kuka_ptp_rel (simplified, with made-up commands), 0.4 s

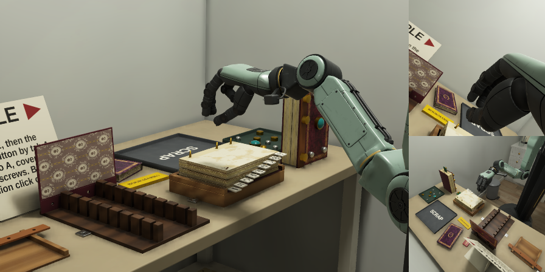R joints -16 -3 126 30 -54 -26, 556 254 205, 46 39 -80, 61 52 61, 10, tips 20 42 148, 30 71 150, 8 71 150, -13 48 79. Torso joints 653. Base. Camera -849 543 535, 95 -18 -26, -18 -98 1

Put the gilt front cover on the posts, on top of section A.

PTP_REL {A1 -14.06, A2 12.47, A3 -4.75, A4 -19.07, A5 -14.16, A6 16.39}
